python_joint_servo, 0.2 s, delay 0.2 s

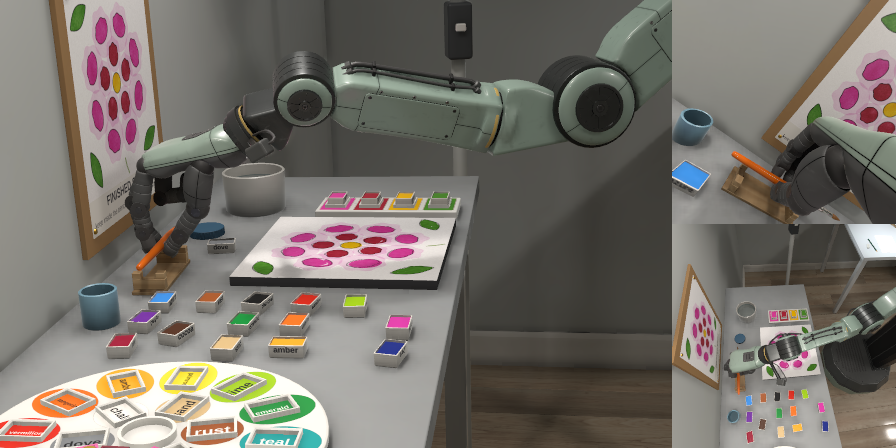R joints -22 45 58 -21 -52 26, 877 267 49, 31 1 -95, 95 2 31, 6, tips 20 43 149, 30 67 150, 8 69 150, -14 52 68. Torso joints 532. Camera 356 1390 425, 25 -93 -29, -97 -24 -5
arm.servo_j([-0.378, 0.791, 1.010, -0.369, -0.906, 0.445])
arm.gripper.move(0.006)
arm.move_thumb(0.020, 0.043, 0.149)
arm.move_index(0.030, 0.067, 0.150)
arm.move_middle(0.008, 0.069, 0.150)
arm.move_ring(-0.014, 0.052, 0.068)
torso.move(0.532)

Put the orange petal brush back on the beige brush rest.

arm.servo_j([-0.375, 0.787, 1.012, -0.366, -0.898, 0.446])
arm.gripper.move(0.000)
arm.move_thumb(0.022, 0.061, 0.142)
arm.move_index(0.028, 0.056, 0.146)
arm.move_middle(0.007, 0.062, 0.147)
arm.move_ring(-0.013, 0.052, 0.068)
